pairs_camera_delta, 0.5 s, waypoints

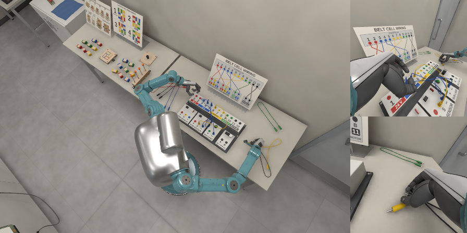R 598 189 1537, -6 1 100, 90 -43 6, 9, tips 15 30 124, 15 64 125, 7 44 74. L 152 -163 1503, 40 84 36, -89 44 -6, 9, tips 18 -30 106, 18 -64 108, 6 -44 74. Base. Camera 2387, -13 -39 -91

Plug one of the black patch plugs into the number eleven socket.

R: position x=+10 y=+8 z=-3 rotation rx=-0.1 ry=+0.0 rz=+0.0 grip=+1 thumb thumb_x=+0 thumb_y=-1 thumb_z=+0 index index_x=+0 index_y=+0 index_z=+0 middle middle_x=+0 middle_y=+0 middle_z=+0 | L: position x=+0 y=+0 z=+0 grip=+1 thumb thumb_x=+0 thumb_y=+0 thumb_z=+0 middle middle_x=+0 middle_y=+0 middle_z=+0
